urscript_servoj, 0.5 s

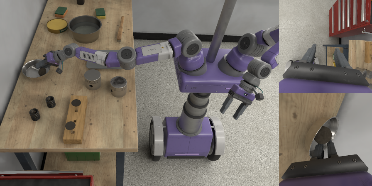R joints 74 84 -113 38 137 37 28, 15 -966 50, -2 -84 -54, 50 -48 72, 17. L joints 8 26 42 124 113 -24 76, 433 -44 182, 41 -41 -82, -18 -91 37, 60. Torso joints 268. Camera 1114 -528 1064, -67 8 -74, 4 100 7
servoj([1.2903, 1.4602, -1.9684, 0.6602, 2.3948, 0.6488, 0.4850]) # right
rq_move(208) # right
servoj([0.1428, 0.4606, 0.7269, 2.1565, 1.9721, -0.4257, 1.3341]) # left
rq_move(92) # left
set_torso([0.268])

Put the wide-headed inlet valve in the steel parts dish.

servoj([1.0401, 1.4765, -2.0384, 1.2426, 2.4951, 0.9758, 0.2684]) # right
rq_move(92) # right
servoj([0.1384, 0.4616, 0.7219, 2.1577, 1.9671, -0.4236, 1.3394]) # left
set_torso([0.269])
